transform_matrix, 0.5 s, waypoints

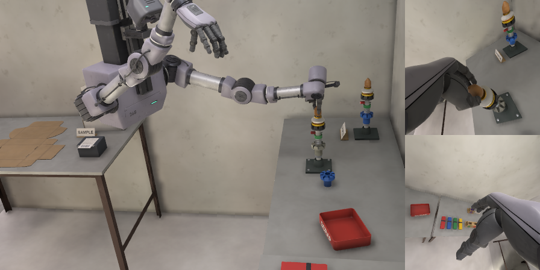R 608 -156 1542, 0 0 -100, 100 0 0, 96, tips 15 -12 123, 26 105 124, 5 106 125, -16 106 122, -40 102 103. L 572 578 1044, 0 1 -100, 60 -80 0, 28, tips 15 -24 124, 22 -68 125, 5 -67 125, -12 -43 56, -28 -39 51. Base. Camera 1471 -1135 1912, -62 65 -44, 76 64 -13
right matrix: 0.000 1.000 0.000 0.608 1.000 0.000 0.000 -0.156 0.000 0.000 -1.000 1.542; gripper: 0.096; thumb: 0.015 -0.012 0.123; index: 0.026 0.105 0.124; middle: 0.005 0.106 0.125; ring: -0.016 0.106 0.122; little: -0.040 0.102 0.103
left matrix: 0.801 0.598 0.003 0.572 0.598 -0.801 0.006 0.578 0.006 -0.003 -1.000 1.044; gripper: 0.028; thumb: 0.015 -0.024 0.124; index: 0.022 -0.068 0.125; middle: 0.005 -0.067 0.125; ring: -0.012 -0.043 0.056; little: -0.028 -0.039 0.051
base: 0.000 0.000 0.000

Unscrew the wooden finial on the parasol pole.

right matrix: 0.000 1.000 0.000 0.607 1.000 0.000 0.000 -0.156 0.000 0.000 -1.000 1.542
left matrix: 0.978 -0.206 0.005 0.572 -0.206 -0.978 0.000 0.579 0.004 -0.001 -1.000 1.043; gripper: 0.033; thumb: 0.014 -0.022 0.124; index: 0.023 -0.071 0.125; middle: 0.005 -0.071 0.125; ring: -0.012 -0.042 0.060; little: -0.028 -0.038 0.056
